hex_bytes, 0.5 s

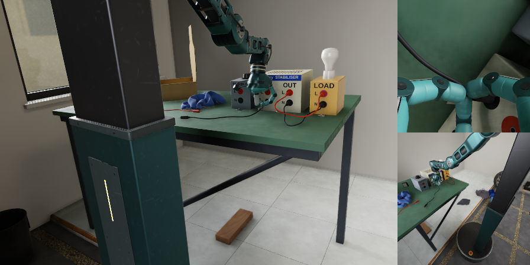R 254 272 1186, 24 91 35, 52 -42 74, 1, tips 0 -7 135, 10 6 139, -6 4 138. Base. Camera 305, -2 30 95, 100 8 0

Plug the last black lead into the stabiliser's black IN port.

7FE70E78E7F77F6802E7C80080080080080080080080080080A800800
